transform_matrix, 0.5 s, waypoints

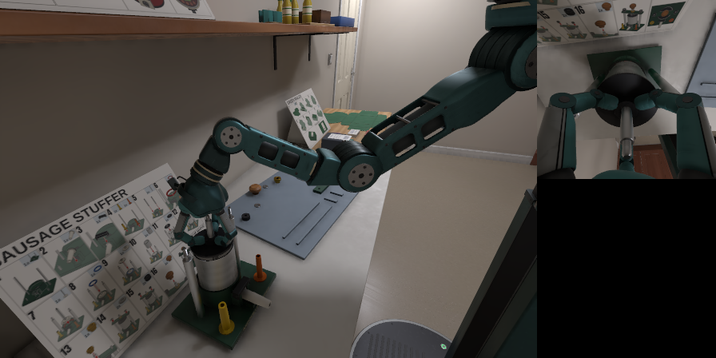R 569 344 1026, 0 0 -100, -59 -81 0, 27, tips 0 -22 135, 18 11 136, -19 11 135. Base. Camera 238 673 1414, 42 -77 -47, -89 -46 -5
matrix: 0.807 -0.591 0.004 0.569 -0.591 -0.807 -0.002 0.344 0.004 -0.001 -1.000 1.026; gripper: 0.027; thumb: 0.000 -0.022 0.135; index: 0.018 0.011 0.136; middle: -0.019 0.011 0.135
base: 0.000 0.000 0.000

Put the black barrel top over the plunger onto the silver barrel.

matrix: 0.807 -0.591 0.006 0.569 -0.591 -0.807 0.000 0.344 0.005 -0.003 -1.000 1.017; gripper: 0.012; thumb: 0.000 -0.016 0.133; index: 0.010 0.004 0.130; middle: -0.011 0.005 0.129
